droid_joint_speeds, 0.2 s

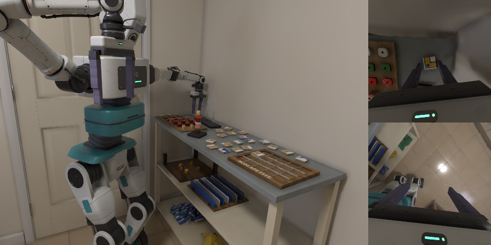R joints -1 126 30 116 -45 95 -141, 312 -311 318, 0 0 -100, 0 -100 0, 128. L joints 91 95 -111 29 102 -80 87, 117 843 38, -8 4 -100, 44 90 0, 54. Torso joints 363. Base. Camera 789 -853 433, -40 88 -26, 90 43 4

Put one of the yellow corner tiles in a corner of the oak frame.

[0.00, 0.00, 0.00, 0.00, 0.00, 0.00, 0.00, 0.00, -0.07, -0.08, -0.35, -0.09, 0.40, 0.16, -0.07, 0.58, 0.000, 0.000, 0.000, 0.00]
